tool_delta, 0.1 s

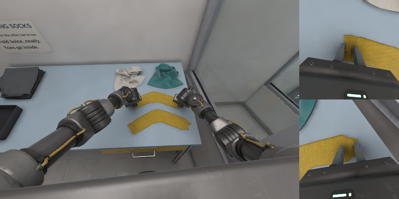R 215 807 509, 10 93 37, 91 6 -41, 29. L -120 808 512, -12 93 36, 88 -6 46, 25. Base. Head -6 56. Camera 1624, 0 83 56, 100 0 0

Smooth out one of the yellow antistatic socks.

R500496502500500500492 L500503502500500500495 B500500500
